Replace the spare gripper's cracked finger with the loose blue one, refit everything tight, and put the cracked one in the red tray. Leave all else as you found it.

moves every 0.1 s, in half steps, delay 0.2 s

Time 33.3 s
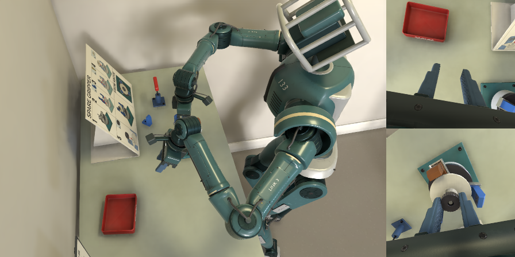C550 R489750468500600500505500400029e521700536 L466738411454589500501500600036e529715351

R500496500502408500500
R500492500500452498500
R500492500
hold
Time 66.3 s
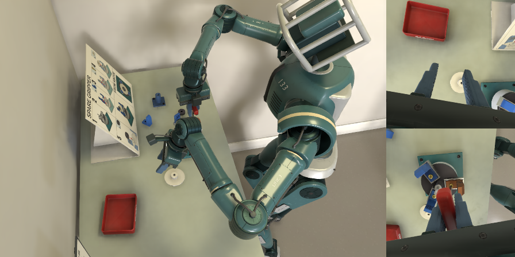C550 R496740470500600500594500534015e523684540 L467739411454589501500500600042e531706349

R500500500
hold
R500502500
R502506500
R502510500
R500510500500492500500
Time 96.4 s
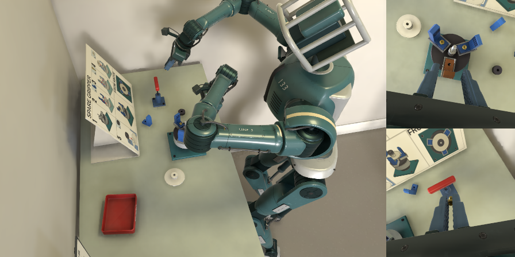C550 R468738532449586503506500600008e549692583 L497747470453588490479500598038e501689405

L500536500
L500524500
hold
hold
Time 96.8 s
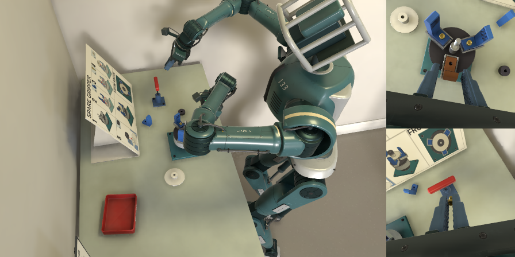C550 R468738532449586503506500600008e549692583 L497755470453588489479500598038e500694406

hold
L500500500500500500470
hold
hold
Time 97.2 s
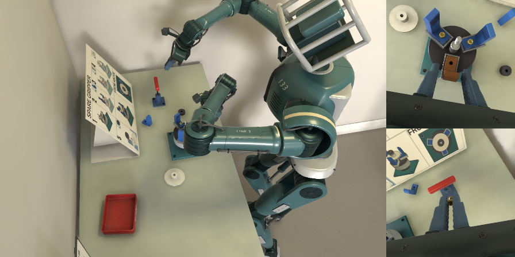C550 R468738532449586503506500600008e549692583 L497756470453588490479500598037e500695406

hold
L500500500
hold
hold
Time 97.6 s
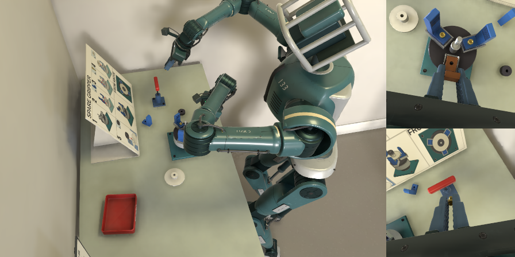C550 R468738532449586503506500600008e549692583 L497756470453588489479500598020e500695406

hold
L500492500
L500482500
L500468500
L500456500
L500448500
L498446498
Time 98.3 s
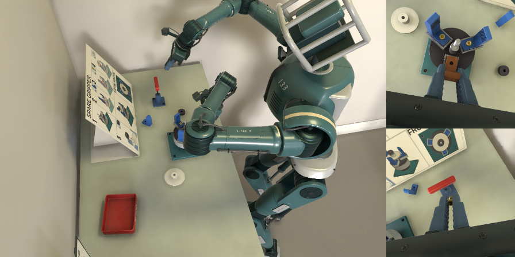C550 R468738532449586503506500600008e549692583 L497753470453588490479500598020e500693406

L492444490
L482444478500502500500
L463454457e513474440
L445470435e519484416
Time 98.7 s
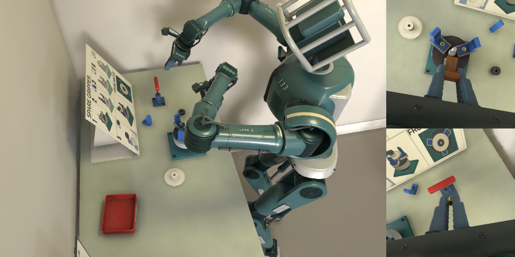C550 R468738532449586503506500600008e549692583 L497742469454588490479500598020e501688404

L431486417500502502500
L427498409
L425504407
L425508409500502500500
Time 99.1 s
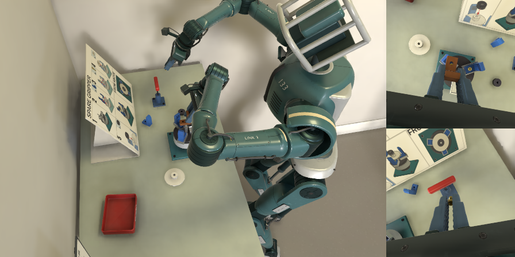C550 R468738532449586503506500600008e549692583 L486735457453588490480500598020e505685388

L425518411
L425528409e539522433
L427538411500502502500e537524443
L429542413e533524453
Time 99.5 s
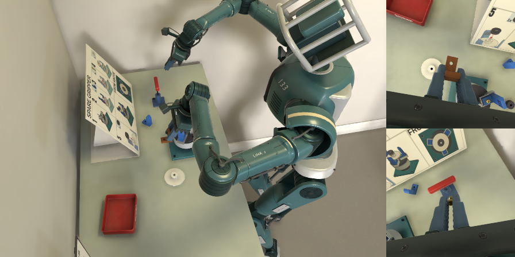C550 R468738532449586503506500600008e549692583 L471737437453588491482500598020e512690369

L429542413e529524462
L429542413500502500500e526518470
L429542413
L429542413502502502500
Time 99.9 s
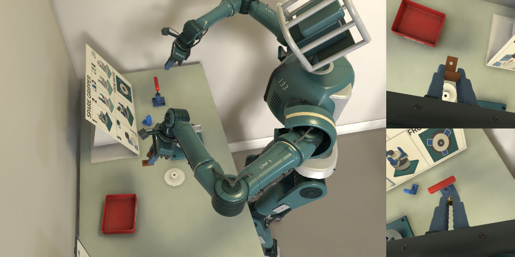C550 R468738532449586503506500600008e549692583 L455745418453588492483500598020e520695359

L429544415
L433544421500502502500
L445544437
L461542459
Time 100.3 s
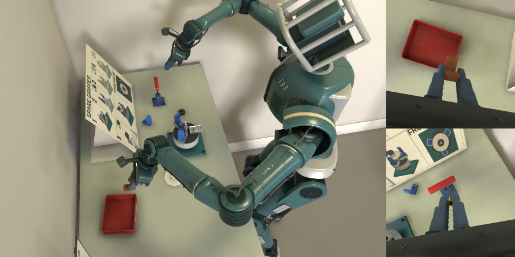C550 R468738532449586503506500600008e549692583 L441755399453588493484500599020e523699355

L480534480
L494524496
L500510502
hold
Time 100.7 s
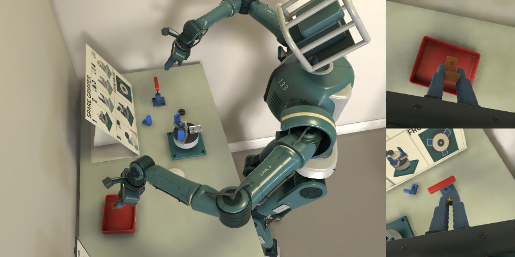C550 R468738532449586503506500600008e549692583 L432764388453588493485500599020e522703356

hold
L504508500
L506520498
L508538496
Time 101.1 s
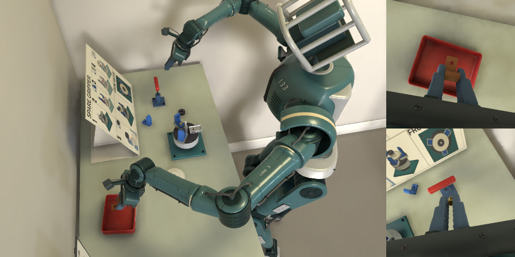C550 R468738532449586503506500600008e549692583 L432765389452588493485500599020e522703356

L506548496502498500500
L504548496
L500536500500500500500e492506508
L500522502
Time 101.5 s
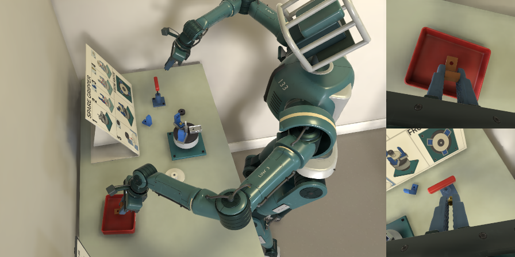C550 R468738532449586503506500600008e549692583 L433774388452588493484499599020e522706356

L500510502
hold
hold
hold
L502504500500500498518
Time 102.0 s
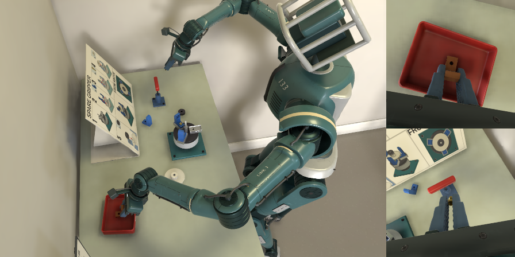C550 R468738532449586503506500600008e549692583 L433778388452588493485500599020e521707357

hold
hold
hold
hold
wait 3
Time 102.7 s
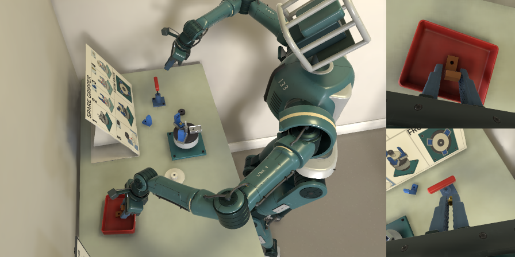C550 R468738532449586503506500600008e549692583 L433778388453588493485500599033e521707357

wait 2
L500488500
L500474500
L498456498
L500446500
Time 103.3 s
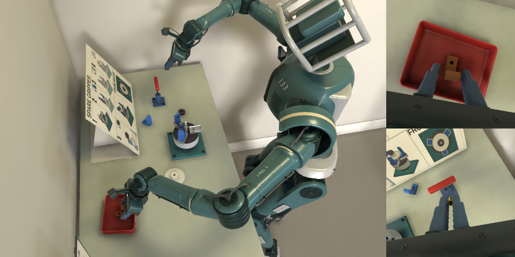C550 R468738532449586503506500600008e549692583 L433777388453588493484500599038e521707357

L500442504
L502446512500502500503
L505460542500508498500
L507474574500512498500
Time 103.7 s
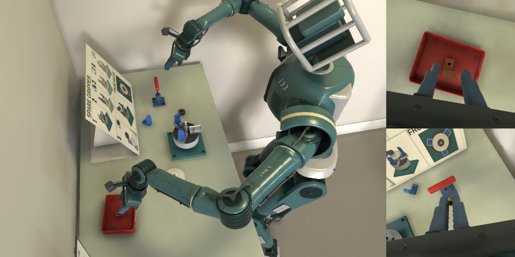C550 R468738532449586503506500600008e549692583 L433766388453588493484500599038e522703356

L512486606498518496500
L514492620498520496500e461490545
L516494628500522496500e459492551
L516496626500522496500e461494559
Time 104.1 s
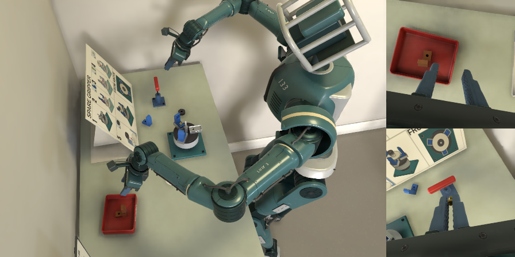C550 R468738532449586503506500600008e549692583 L435761405454589497495501600041e519701359

L518498628500522496500e459494565
L516494628500522496500e461496569
L516494628500522498500e465500571
L516496626500522498500e467504577
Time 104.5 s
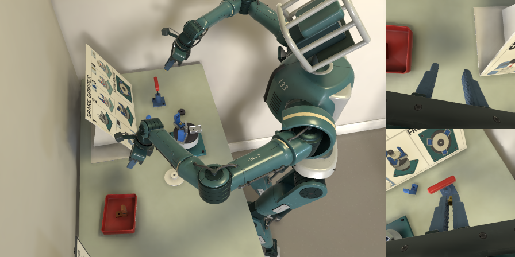C550 R468738532449586503506500600008e549692583 L438759432457590504511501599041e510700372

L516498626502522498500e471504580
L516496628502522498500e475500586
L516498628502522500500
L516500626502522500500
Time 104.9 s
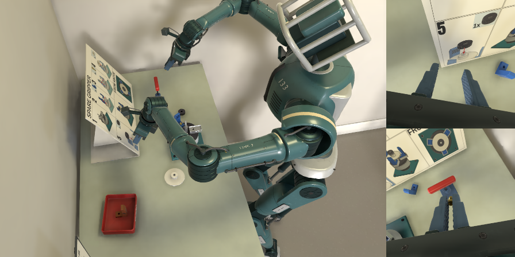C550 R468738532449586503506500600008e549692583 L441759459459591511526501596041e503700388

L516510620502520500500
L514520608502520500500
L511528582502516500500
L507528550502510502500
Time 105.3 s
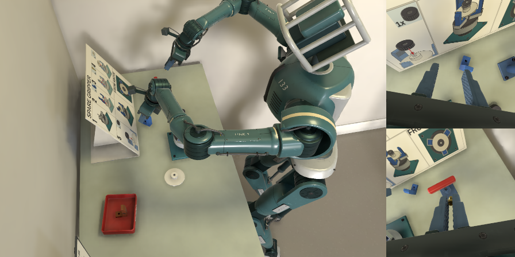C550 R468738532449586503506500600008e549692583 L444760485462591517541500591041e499701408

L502518522500506502500
hold
hold
L500500498
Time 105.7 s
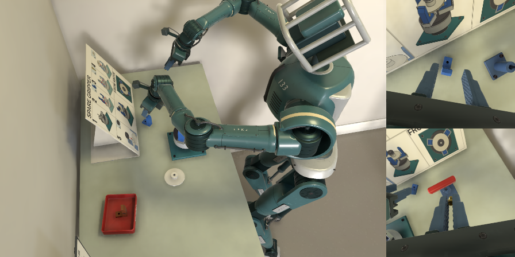C550 R468738532449586503506500600008e549692583 L445764495463591520547500588041e500705418

hold
hold
L500508498
L498518496
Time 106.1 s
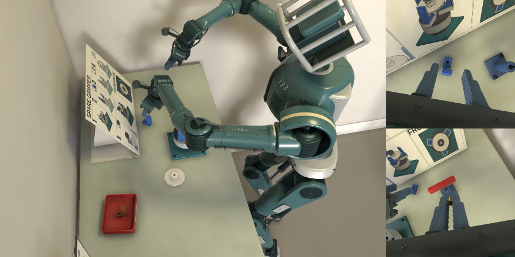C550 R468738532449586503506500600008e549692583 L445764495463591520547500588041e500705418

L498536496
L498548496
L500554498
L500548498
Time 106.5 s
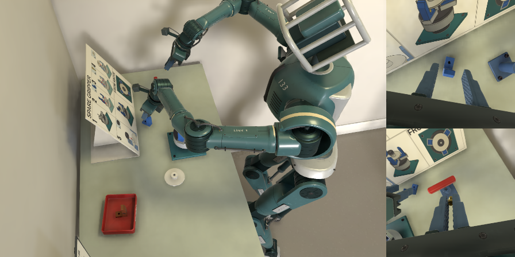C550 R468738532449586503506500600008e549692583 L445770494463591520547500588041e500707418

L500534500
L500520500
L500508500
hold
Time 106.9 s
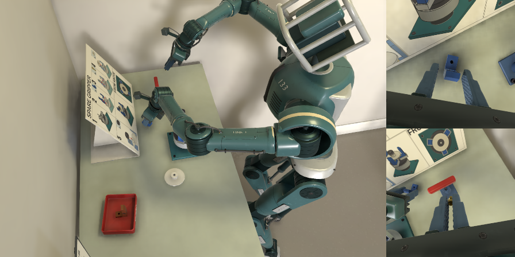C550 R468738532449586503506500600008e549692583 L445778494463591520548500588041e501712419

hold
hold
L500500500500500500466
hold
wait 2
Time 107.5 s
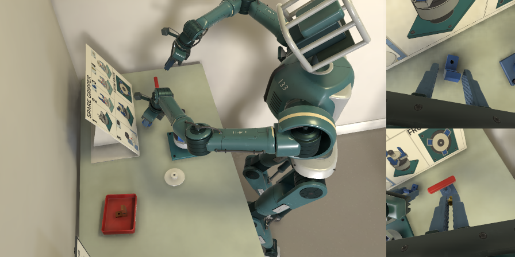C550 R468738532449586503506500600008e549692583 L445779494463591520548500588039e501713419

hold
hold
hold
hold
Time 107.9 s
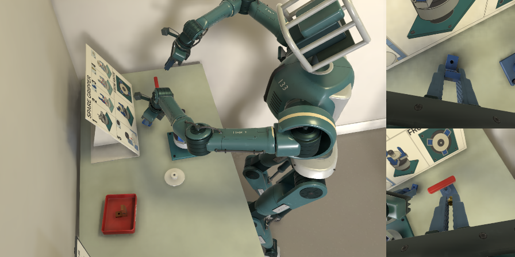C550 R468738532449586503506500600008e549692583 L445779494463591520548500588020e501713419

L500490500
L500478500
L498460500
L500450500
L500442500
L504438498500498500500
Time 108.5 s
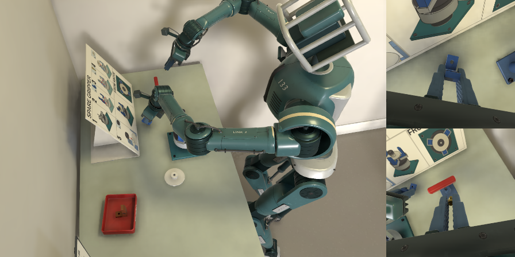C550 R468738532449586503506500600008e549692583 L445775494463591520548500588020e500711418

L514430492500490498500
L526420486500482498500
L542410479498474496500e500438480
L554406475498470496500
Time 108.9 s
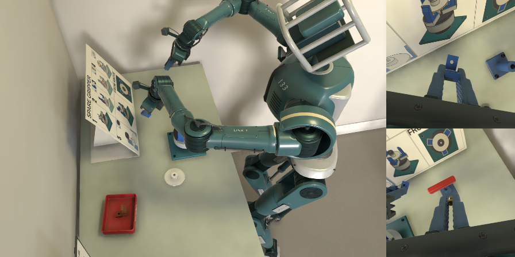C550 R468738532449586503506500600008e549692583 L446762493462591519545500589020e500704416

L560410471498468498500
L568420467498468498500
L579444461498466498500
L593470457498466500500
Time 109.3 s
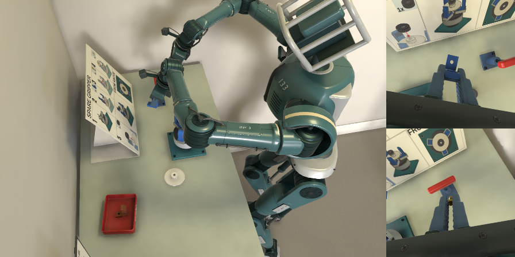C550 R468738532449586503506500600008e549692583 L457743488461591511526499597020e500691411

L601488452498466500500
L605496450498466500500
L603500452498468502500
L595506457498470502500
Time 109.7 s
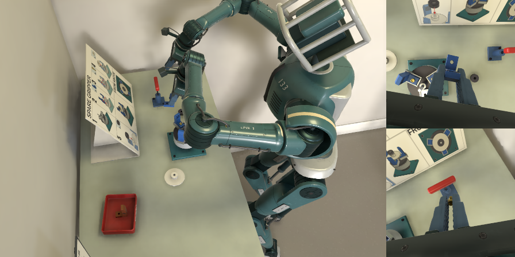C550 R468738532449586503506500600008e549692583 L475735480459591501502499600020e501685405

L574518467498478502500
L548530477498484500500e500500506
L524544490
L508550496
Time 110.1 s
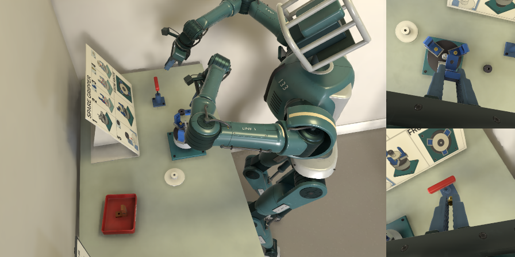C550 R468738532449586503506500600008e549692583 L495736471458590493482499598020e502683402

L502554500
L502550500
L502538500
L502524500
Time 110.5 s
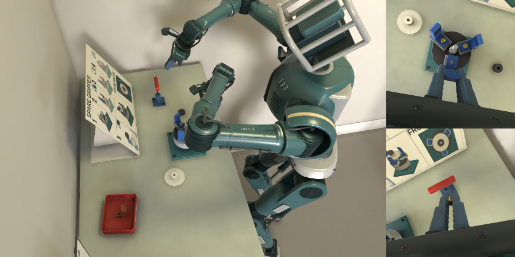C550 R468738532449586503506500600008e549692583 L497746470459591491478500598020e501687404

L500510500
hold
L500500500
hold
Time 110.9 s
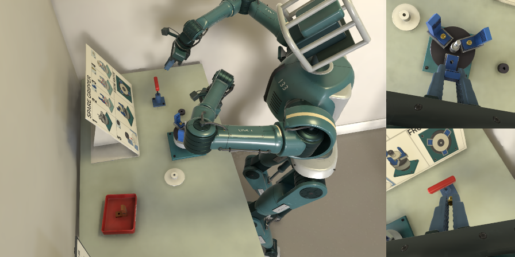C550 R468738532449586503506500600008e549692583 L498752470459591491479500598020e500690404

hold
L500502500
L500506500
L500512502
L500514502
L500514500
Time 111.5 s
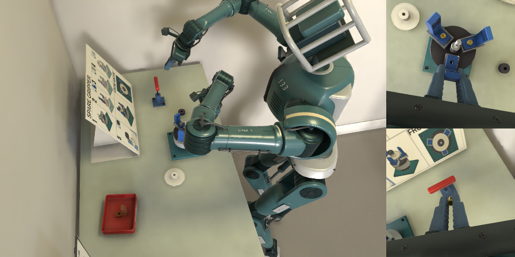C550 R468738532449586503506500600008e549692583 L498754470459591491479500598020e500690404

L500514500
L500510500
L500508500
hold
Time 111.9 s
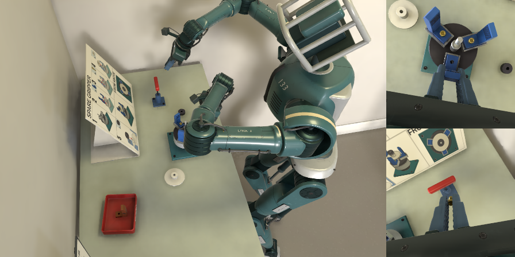C550 R468738532449586503506500600008e549692583 L498757470459591491479500598020e500692405

L500504500500500500500
hold
hold
L500500500
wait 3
L500500500500500500512
hold
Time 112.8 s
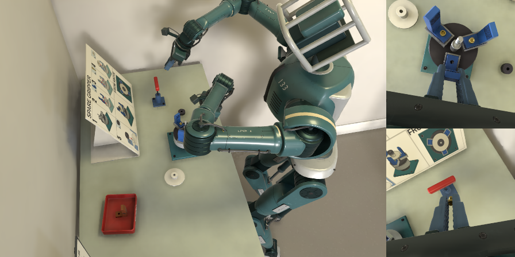C550 R468738532449586503506500600008e549692583 L498757470458590491478500598020e500692405

hold
hold
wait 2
L500492500
L500480500
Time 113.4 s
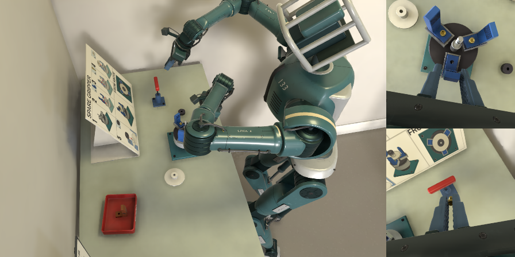C550 R468738532449586503506500600008e549692583 L498757470458590491478500598032e500692405

L500460500
R502500498 L500444498
R508500484500500496500 L498438498
R515500464502496492500 L494446492
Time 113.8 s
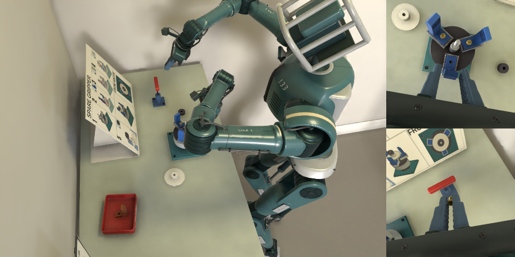C550 R468738532449586503506500600008e549692583 L498751470458590491478500598032e500690404

R527498432504492484500 L479458466500504500500
R539498407504490478500 L467472440500506502500
R546498391504490474500 L455486415500508502500
R548498389504488472500 L444494399500512502500e538506377
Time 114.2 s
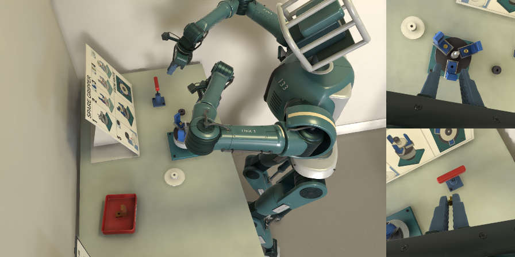C550 R472738522456590503502498600008e545691580 L495740465458590492480500598032e502685399

R548498391502486472500 L440498391500512502500e552508371
R548498389502486472500 L440498389500512502500
R548498389500486472500 L442498391500512502500
R546496391500488472500e461490413 L440498391500512502500
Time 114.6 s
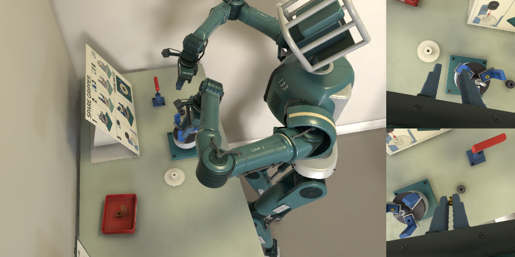C550 R483737499474597502492496600008e534688566 L484739444456590495488499599032e510686375

R546500397500488474500 L440498393500510502500
R543504405500488478500 L444498399498510504500
R531520434498490484500 L457498421498508504500
R517534462498494490500 L471498446500506502500
